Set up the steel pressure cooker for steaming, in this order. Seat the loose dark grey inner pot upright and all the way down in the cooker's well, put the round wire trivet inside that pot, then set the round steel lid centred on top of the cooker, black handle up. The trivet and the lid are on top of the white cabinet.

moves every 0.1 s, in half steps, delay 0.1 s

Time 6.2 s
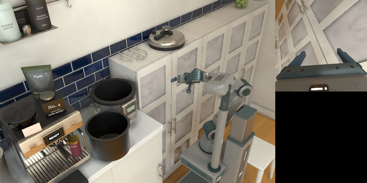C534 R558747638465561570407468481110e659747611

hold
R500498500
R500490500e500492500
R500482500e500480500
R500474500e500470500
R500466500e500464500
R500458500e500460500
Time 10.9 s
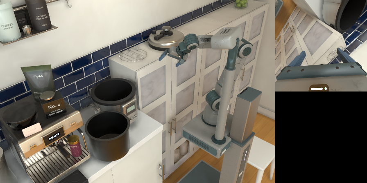C534 R534693606450577540414451486110e645674610

R431536398463496507500
R434536398465498506500
R433538396465498506500
R433536396465498506500
R434536398465500506500
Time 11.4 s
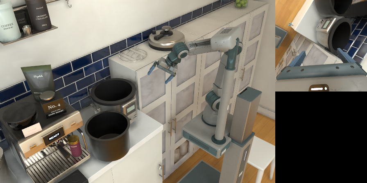C534 R516703578445583513417445501110e629670606

R434534395465502506500
R435534393465502506500
R435534393463502504500
R435532396463504504500
R435532396465504506500
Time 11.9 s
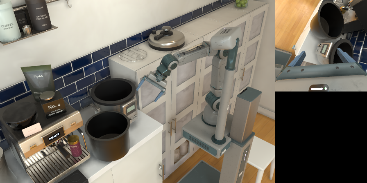C534 R499713550443581487419446522110e611669601

R437532395465504506500
R437532395463506504500
R438532396463506504500e434518463
R441530402468506505500
R449526411470506505500
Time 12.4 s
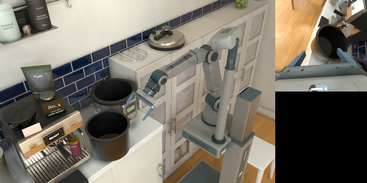C534 R483722522440572465422455543110e592673593

R461520433476506505500
R473512456483504503500
R488504478490502502500
R496500493496500502500
hold
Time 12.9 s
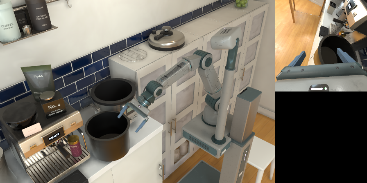C534 R475726508437564457424461552110e582677586

hold
hold
R490516485500500500460
R479532472500500500460
R469548469500500500460
R465554476499500501473
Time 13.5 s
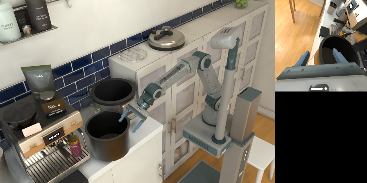C534 R473729505437564457424461552070e579679584

R467552486
R470548491500500500497
R474542495
R480534498
R489518500
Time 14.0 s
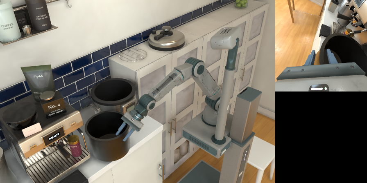C534 R464743501437564457425461552040e570685579

hold
hold
R501500499500500500460
R500500500
hold
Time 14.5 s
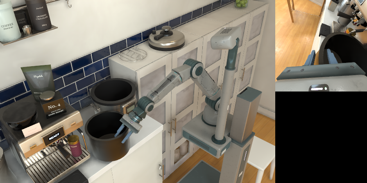C534 R463745500436564457425461553029e568686578

R500500503
hold
hold
R506478500
R507452498
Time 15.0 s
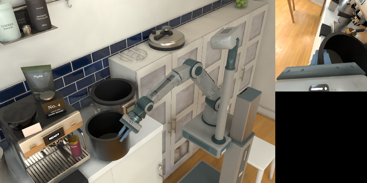C534 R463745500437564456424462553014e568686578

R510420498
R511404502
R513392504
R512392505
R510392507
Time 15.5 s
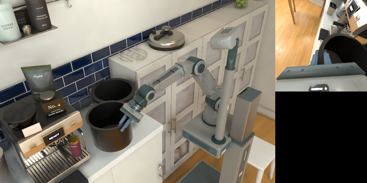C534 R466727500438565456424463553015e572684580

R512394505
R512394505
R512396505
R512400505
R510406504
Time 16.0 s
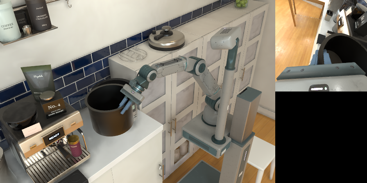C534 R469699501438565456424463553015e572683580

R509424503
R506446503
R503470503
hold
R501494501
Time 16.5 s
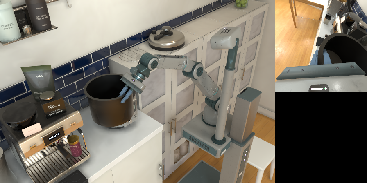C534 R470683502438564455424463553015e569687576

hold
R503494503506500505500
hold
hold
hold
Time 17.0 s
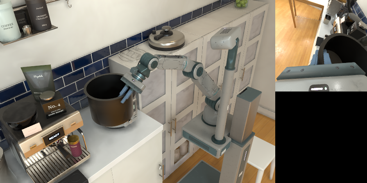C534 R470683502437564456424462553015e569687576

hold
R504494504
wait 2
R500494503506500505500
hold
R502496507
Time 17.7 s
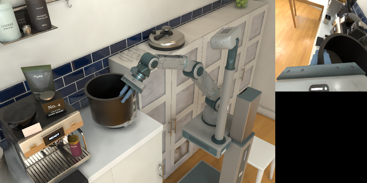C534 R470683502437564456424462553015e569687576

R500496527502504504500
R493496554503506506500
R489496582504510504500
R486498597506512503500
R484498602506512503500
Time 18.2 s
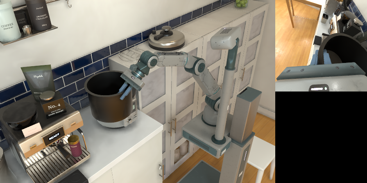C534 R468683512435563458426462556014e573682583

R484498602504512504500
R484498605504512504500
R485498604506514503500
R485496604506514503500
R485498601504512504500
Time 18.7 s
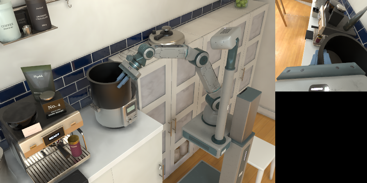C534 R463684539431563466433462564015e579677594

R484498600506512505500
R485498593507512504500
R490496570506508503500
R495496547506506503500
R500496527
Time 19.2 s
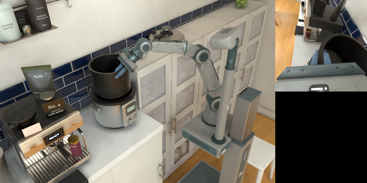C534 R458684563427563473440461570015e582675600

hold
hold
hold
hold
R500512503
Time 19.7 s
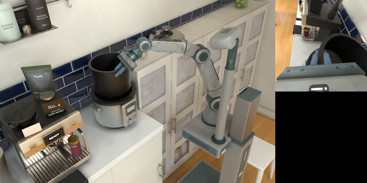C534 R458684566427563474441461571014e582675601

R500528503504500501500
R500538503
R503540503
R503552503504500501500
R502566504501500499500
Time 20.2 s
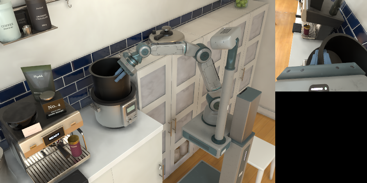C534 R457694566427563474441461571014e584675602

R499578507501500496500
R500582508501500496500
R503578506501502499500
R503570506503502500500e496502496
R503554503e494502495
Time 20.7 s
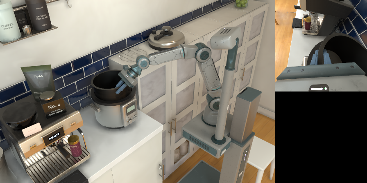C534 R456716567429565471440466572015e584675603

R503536503506500500500e494500497
R503514506504500501500e497500497
R500500508e497500497
Re499500499
R497500506500500500510
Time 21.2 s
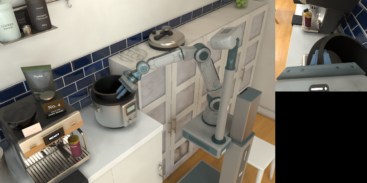C534 R456723567430565471439467572014e583675603

R499500507500500500503
R502502504
R497496509
R500496508
R502496507
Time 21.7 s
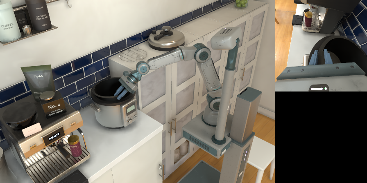C534 R457723566431566471439468572020e583675603

R502496504
R503496503
R504496498
R506496497
R505496494
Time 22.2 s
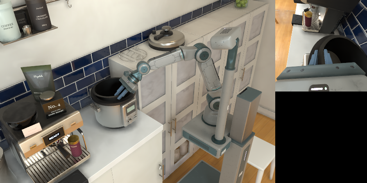C534 R457723567430566471439467572019e584675603

R507496493
R509496487
R513492480
R515490478
R512492484
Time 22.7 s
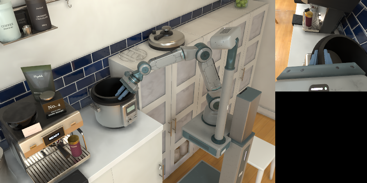C534 R459723565430566472440467573019e585674603

hold
hold
hold
R500500503
hold
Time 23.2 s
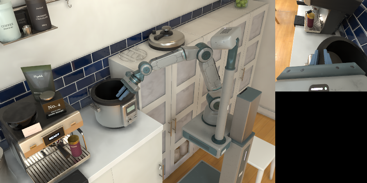C534 R460722563430565471439467572017e586674602

R503492506499506499500
R509476514497514497500
R517460526494522497500
R520452543493530496500
R518452560494536495500
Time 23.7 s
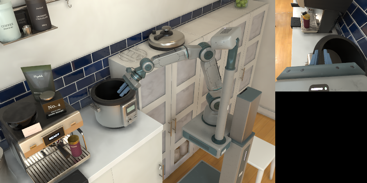C534 R462716568428566478448471580017e589673602

R515456572494538495500
R513462583493538496500
R512466593493536496500
R512470599493536496500
R509472602491538497500
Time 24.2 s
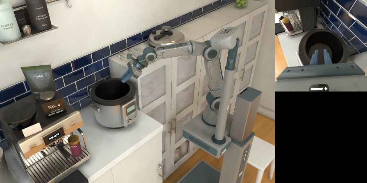C534 R466706589427569498477478595017e595671602

R509476604493538499516
R508478609493538499500
R508478612493538499540
R510482613493536499540
R510482613493536499529
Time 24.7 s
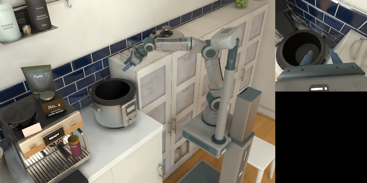C534 R468699618431570518512486598072e596671605

R510482613493538502500
R508486612493538502500
R510490613493536502500
R508492614493536502500e464510510
R510494613493538502500
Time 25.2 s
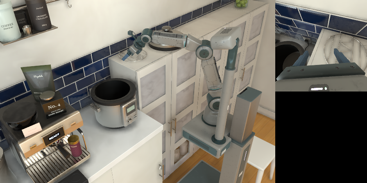C534 R470696649440572535544493589088e590673608

R508496609494536503500
R510500610494536503500
R509502596494530503500
R507502569497522503500
R504500539499514501500
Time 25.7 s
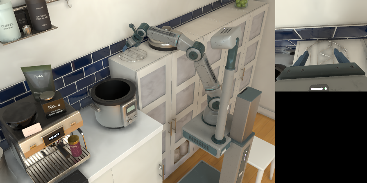C534 R472696677452573548570499572088e578677613

R503500517
hold
hold
R500500500
hold
hold
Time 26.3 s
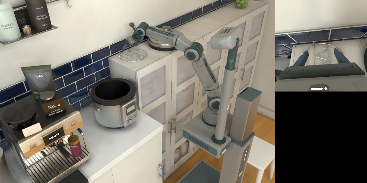C534 R472696680453573549573500569088e576679615

hold
hold
hold
R500500500
R499500499
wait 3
R491514513
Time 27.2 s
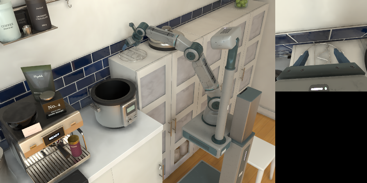C534 R472696680453573549573500569088e575679615

R480528522
R480540522
R488540513
R496532504
R500524500
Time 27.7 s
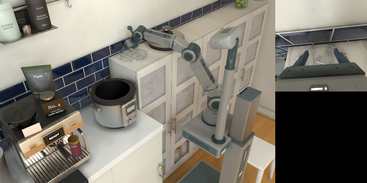C534 R468703684454573549573500569088e572680617

R500516500
hold
R500502500500500500500
R500502500500500500460
R500502500500500500460
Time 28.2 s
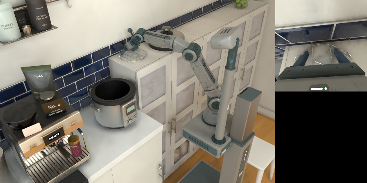C534 R468707684453573549573500569088e573680616

R500502500500500500460
R500502500500500500490
R500502500500500500490
R500502500500500500490
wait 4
R504478498
R507458496
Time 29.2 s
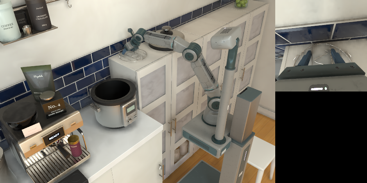C534 R468706684453573550573500569069e573680616

R511450494
R511460494
R506476497
R503492500
hold
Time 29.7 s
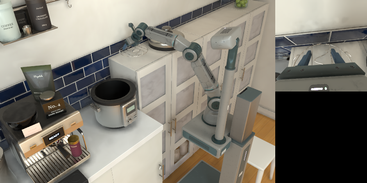C534 R470697683453573550573500569069e574680616

hold
R489498474499494499500
R473498444499486499500
R462500418500480500500
R456502404500476500500
R454500397500474500500
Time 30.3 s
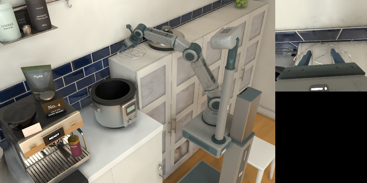C534 R465697673449573545566500575069e574679614

R451500397500474500500
R450502396500472500500
R452504396499472499500
R454506397500474497500
R452508396500474500500
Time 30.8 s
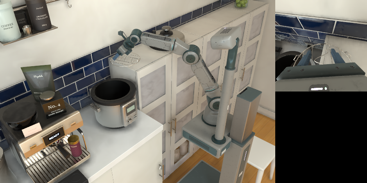C534 R453697644440573531546500589069e571681609

R452510396500472500500
R455514395500472500500
R457522397500472500500
R457532397500470500500
R461544404499470501500
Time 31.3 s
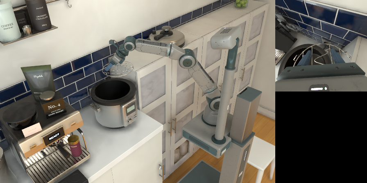C534 R441701616434574516522499598069e563685604

R466554408499470501500
R473568420499470499500
R478580436498474496500
R487592464498484490500
R495600487501494482500
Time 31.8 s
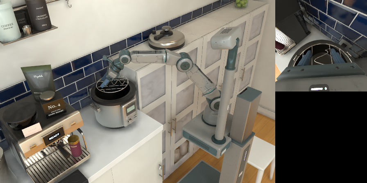C534 R432718593433574497495500600069e558689602

R499600499501500479500
R500600500501500479500
R501598501501500479500
R501594501502500480500e467534491
R500592500502500483500e469534490
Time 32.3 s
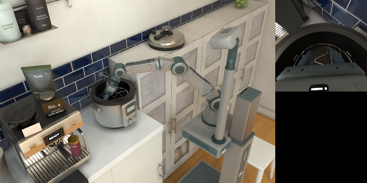C534 R431745591448585496492500600069e550696602

R501586499501500484500e473532494
R501572501501500490500
R501554501500500494500
R503540500
R500530500
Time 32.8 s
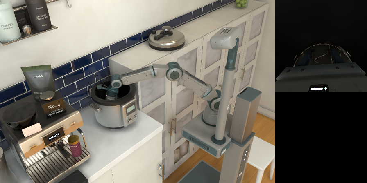C534 R431766591458591497492500600069e544703600

R499518501
R497508500500500500513
hold
R499502499
hold
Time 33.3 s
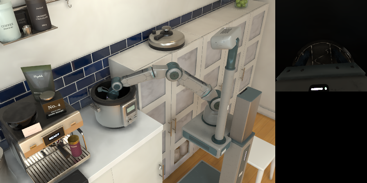C534 R431770591458591496492501600082e543703600

hold
hold
hold
R500476500
R500450500501500501500
R500424500500500508500
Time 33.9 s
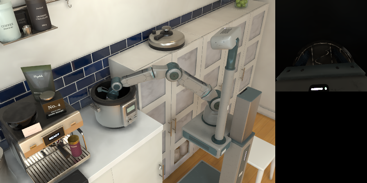C534 R431768591458591497492500600082e543703600

R503408500499500513500
R501392501498500517500
R501388501498500520500
R500386500499500521500
R501386501498500523500
